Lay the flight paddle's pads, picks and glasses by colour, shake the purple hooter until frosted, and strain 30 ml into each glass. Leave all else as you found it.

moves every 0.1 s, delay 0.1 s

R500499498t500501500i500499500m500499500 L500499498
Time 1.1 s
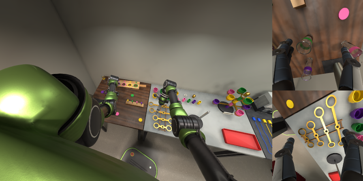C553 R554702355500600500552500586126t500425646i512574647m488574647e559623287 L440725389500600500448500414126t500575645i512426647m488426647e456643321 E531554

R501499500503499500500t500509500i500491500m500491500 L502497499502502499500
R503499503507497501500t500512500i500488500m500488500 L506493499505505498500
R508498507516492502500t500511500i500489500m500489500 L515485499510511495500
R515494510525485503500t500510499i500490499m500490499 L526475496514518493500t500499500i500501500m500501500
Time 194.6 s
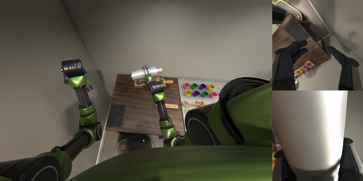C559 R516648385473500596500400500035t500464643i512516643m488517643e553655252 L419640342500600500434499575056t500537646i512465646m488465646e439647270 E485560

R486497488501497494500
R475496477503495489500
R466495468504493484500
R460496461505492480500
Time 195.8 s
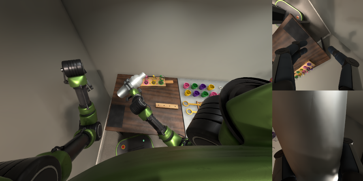C559 R485650355453501588449418474035t500464643i512516643m488517643e567653248 L419641343500600500434499575056t500537646i512465646m488465646e439647270 E485560

R466510466514492481500
R467512468515492481500
R467514468515492482500
R468517469515492482500
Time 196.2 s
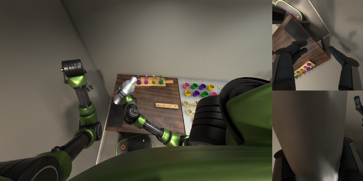C559 R473654345445498583436437457035t500464643i512516643m488517643e570653252 L419641343500600500434499575056t500537646i512465646m488465646e439647270 E485560

R469520469515492482500
R470524470516492482500
R470528470516492482500
R471533471515492482500
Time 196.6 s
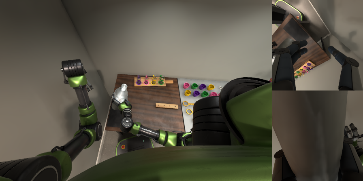C559 R463661335437496578430460441035t500464643i512516643m488517643e569654256 L419641343500600500434499575056t500537646i512465646m488465646e439647270 E485560

R472537472515492482500
R474543473514492482500
R476546476512493482500
R482542481509494485500
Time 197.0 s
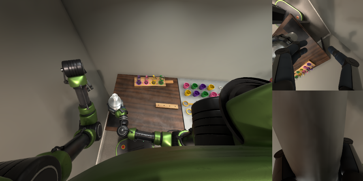C559 R454674326430496571430486430035t500464643i512516643m488517643e564655259 L419641343500600500434499575056t500537646i512465646m488465646e439647270 E485560

R488535487506496489500
R494526492503497493500
R497521496
R499517498
